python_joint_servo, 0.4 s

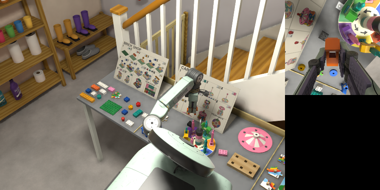R joints -65 109 79 75 74 105 51, 742 241 188, 0 0 -100, -91 -41 0, 23. Torso joints 570. Base. Camera -407 -286 1448, 59 45 -67, 56 -82 -6
arm.servo_j([-1.139, 1.907, 1.384, 1.317, 1.283, 1.828, 0.897])
arm.gripper.move(0.023)
torso.move(0.570)
base.move(0.000, 0.000, 0.000)

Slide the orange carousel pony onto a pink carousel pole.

arm.servo_j([-1.149, 1.971, 1.362, 1.387, 1.202, 1.829, 0.487])
arm.gripper.move(0.015)
